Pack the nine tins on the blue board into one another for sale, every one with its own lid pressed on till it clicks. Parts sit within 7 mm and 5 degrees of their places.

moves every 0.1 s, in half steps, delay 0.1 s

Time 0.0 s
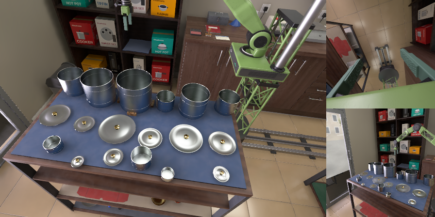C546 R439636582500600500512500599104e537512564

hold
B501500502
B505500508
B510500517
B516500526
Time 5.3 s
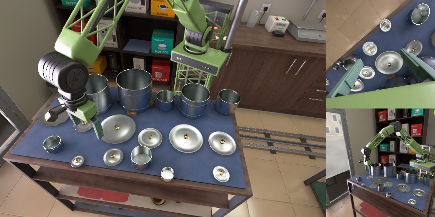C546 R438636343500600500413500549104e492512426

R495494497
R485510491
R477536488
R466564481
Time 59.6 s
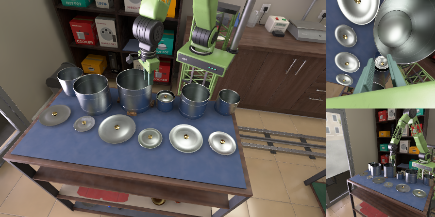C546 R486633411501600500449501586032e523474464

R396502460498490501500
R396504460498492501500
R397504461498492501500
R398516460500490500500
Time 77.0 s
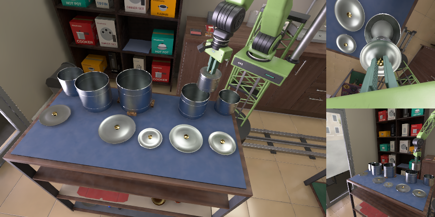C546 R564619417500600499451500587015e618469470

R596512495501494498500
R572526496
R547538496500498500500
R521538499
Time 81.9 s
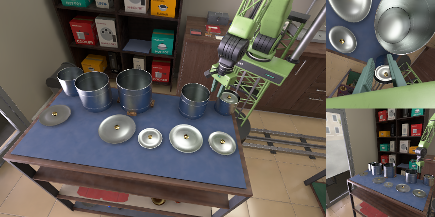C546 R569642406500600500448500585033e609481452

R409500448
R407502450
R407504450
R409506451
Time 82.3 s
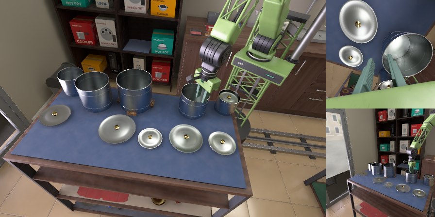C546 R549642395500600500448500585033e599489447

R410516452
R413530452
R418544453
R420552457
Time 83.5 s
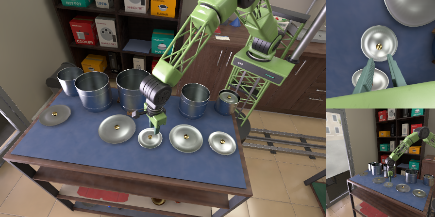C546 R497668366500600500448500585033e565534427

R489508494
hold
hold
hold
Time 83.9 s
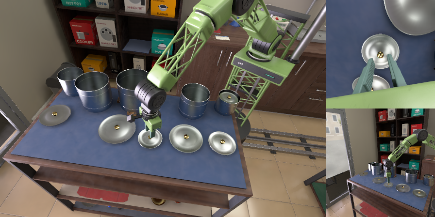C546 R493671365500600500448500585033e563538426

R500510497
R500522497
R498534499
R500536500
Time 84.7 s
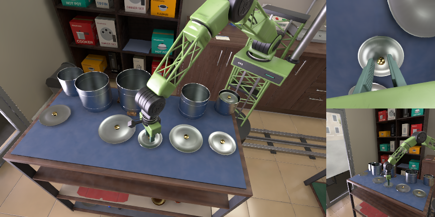C546 R493680364500600500448500585032e560544424

hold
R500500500500500500482
hold
hold
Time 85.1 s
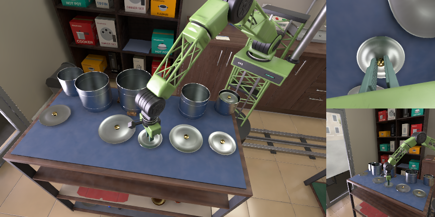C546 R493681364500600500448500585018e560544424

hold
hold
hold
R500488500
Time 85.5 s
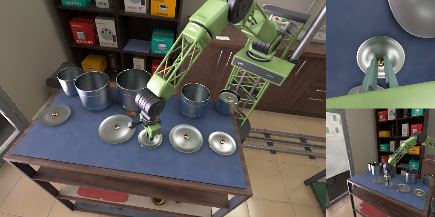C546 R493681364500600500448500585017e560544424

R502472501
R511446506
R523426513
R544418525
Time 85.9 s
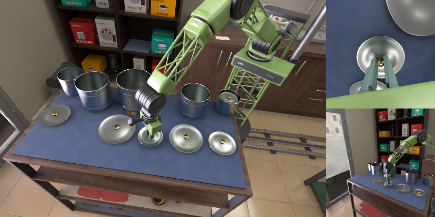C546 R494675365500600500448500585017e562540425

R561420536
R570424540
R575426544
R578430544
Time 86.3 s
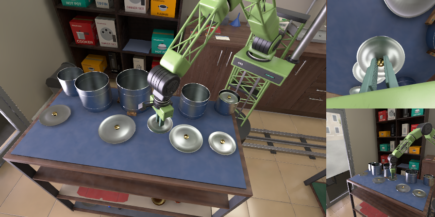C546 R506657372499600499448500585017e572520432

R579434545
R585446547
R590460551
R596478553
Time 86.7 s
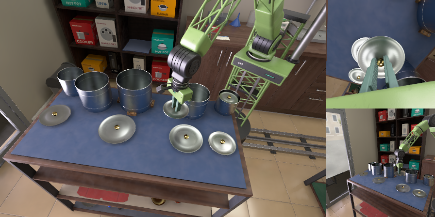C546 R523644382499600499448500585017e585502441

R597492554
R597500554
R599500555
R598500557
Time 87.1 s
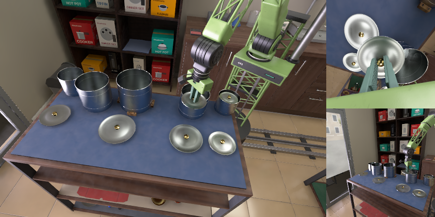C546 R544641393499600499448500585017e598490447

R598500557
R597500554
R597500554
R597500554
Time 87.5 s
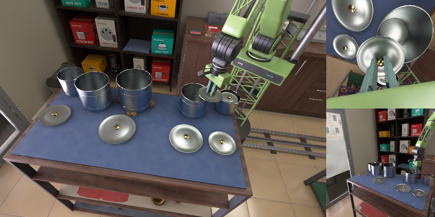C546 R566641406499600499448500585017e609481453

R596504553
R584520549
R567534538
R543538524
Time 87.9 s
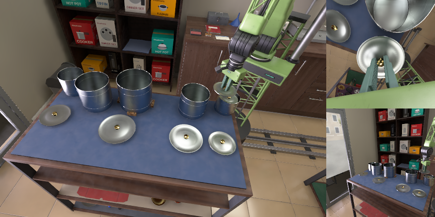C546 R586643417499600499448500585017e618475456

R521528512
R506514505
hold
hold
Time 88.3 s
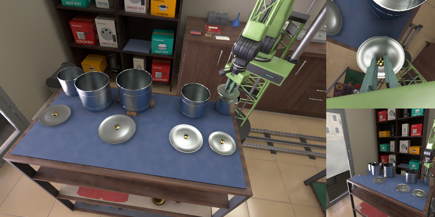C546 R592649421500600500448500585017e617477453

hold
R510504500
R519508502
R523514503
R522520502
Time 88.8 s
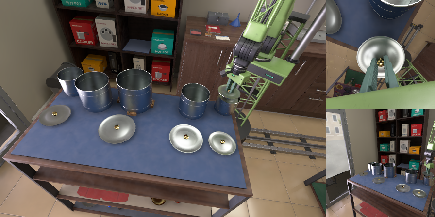C546 R594650421500600500448500585017e618477452

R514526501
R504528501
R500522500
R500518500
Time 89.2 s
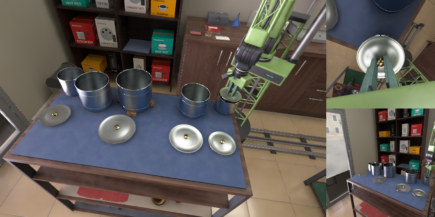C546 R597655421500600500448500585017e616480447

R500518500
R500522500
R500526500
R500532500
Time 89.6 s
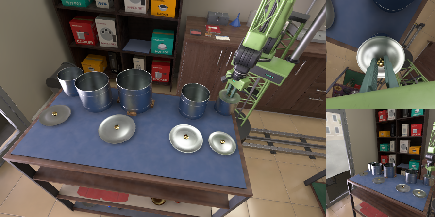C546 R597658421500600500448500585016e614482444

R500534500
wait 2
R500524500
R500510500
R500486500
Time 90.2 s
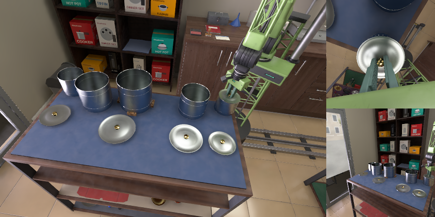C546 R597658421500600500448500585016e615482445

R498456499
R494420495
R489402488
R481396482
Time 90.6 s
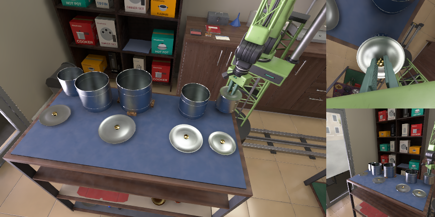C546 R597649421500600500448500585016e620477451

R476396479
R473400476
R466410468
R454426456
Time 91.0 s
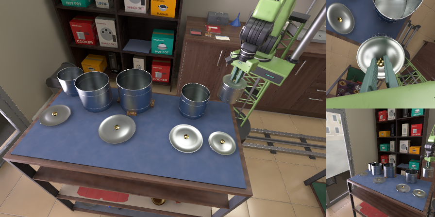C546 R592627416500600500448500585016e630467466

R441442446
R433460437
R428470433
R427476432
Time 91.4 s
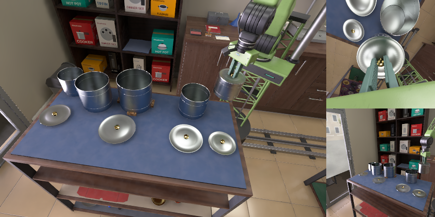C546 R580614405500600500448500585016e629467467

R428478433
R436478439
R446482449
R463486466
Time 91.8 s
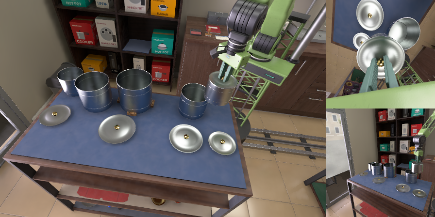C546 R565610391500600500448500585016e621472460

R478490480
R491494493
hold
hold
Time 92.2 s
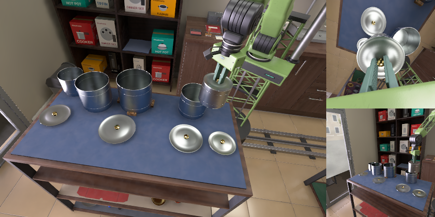C546 R559608385500600500448500585017e618475457

hold
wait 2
B501498499
B505494497
R500496500 B510487494
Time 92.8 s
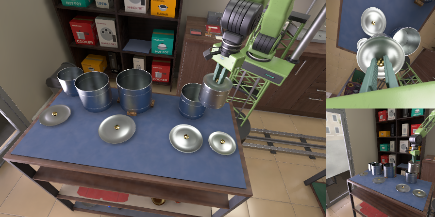C546 R558608386500600500448500585017e617475457

B514479490
B519473486
B524467483
B528461480
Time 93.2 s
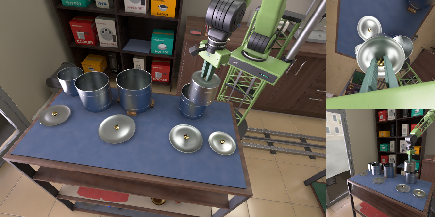C546 R544608390500600500451500587017e605475460

B532457478
B536454476
B540452474
B543449473
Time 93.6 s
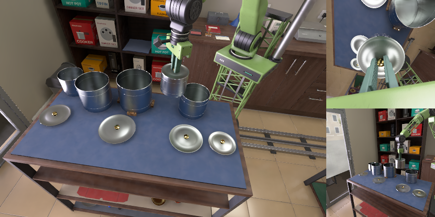C546 R512608402500600500456500590017e577475467

B545448472
B547449471
B548450471
B549451472
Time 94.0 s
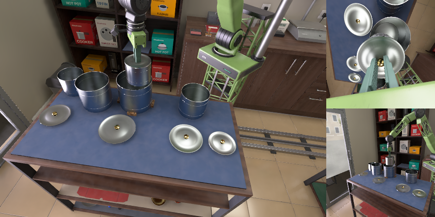C546 R471608418500600500464500593017e542475477

B548453472
B547457474
B545462476
B541465478
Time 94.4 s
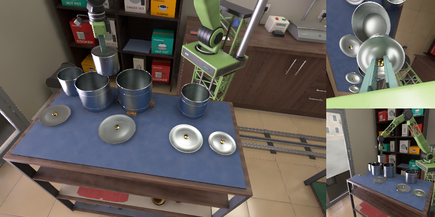C546 R432608435500600500472500596017e507475488

B537469480
B533475482
B527480485
B520484489
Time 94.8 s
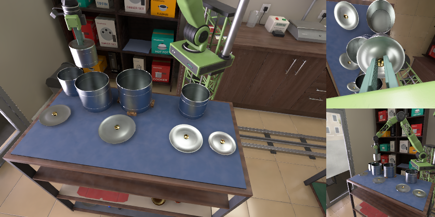C546 R403608447500600500478500598017e482475496

B514489493
B508495496
hold
hold
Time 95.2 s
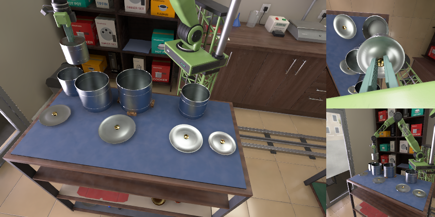C546 R392608452500600500481500598017e472475499

hold
hold
hold
hold
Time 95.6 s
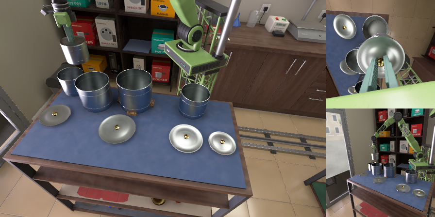C546 R393608453500600500481500598017e473475499

hold
R498490499
R492486497
R480492491
R465508486
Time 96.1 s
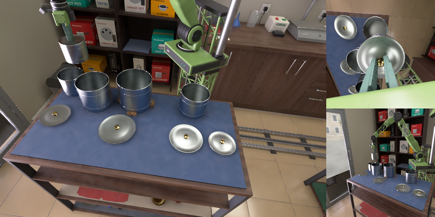C546 R392607452500600500481500598017e472475499

R450526479
R444538477
R450546479
R463544486
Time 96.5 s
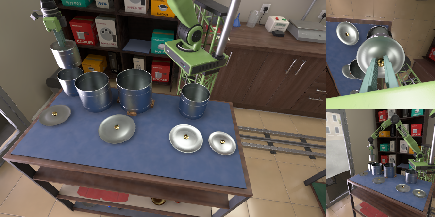C546 R381614448500600500481500598017e464481495

R479532493
R491518497
R498506499
R500500500
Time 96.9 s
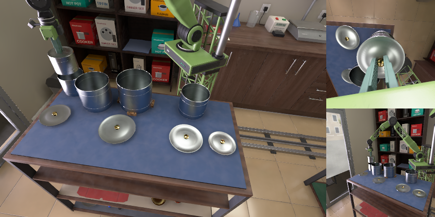C546 R377621446500600500481500598017e457487492

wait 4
R502496501
hold
hold
hold
R503504503
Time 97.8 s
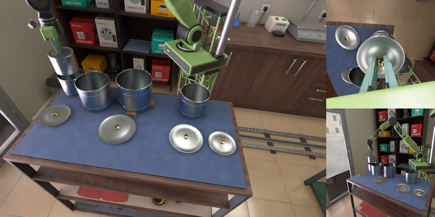C546 R377621446500600500481500598017e457487491

R506512506
R504522506
R501530503
R500536500
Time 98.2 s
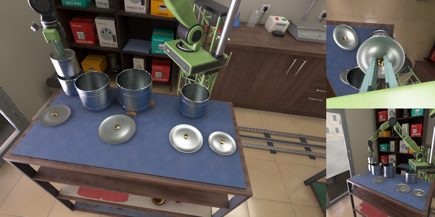C546 R377626447500600500481500598017e456488491

R500538500
R502546501
R502560501
R500568500
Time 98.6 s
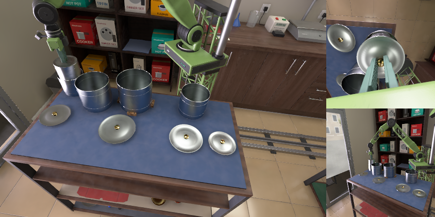C546 R377636447500600500481500598017e451492489

R500568500
R500560500
R502550501
R502534501
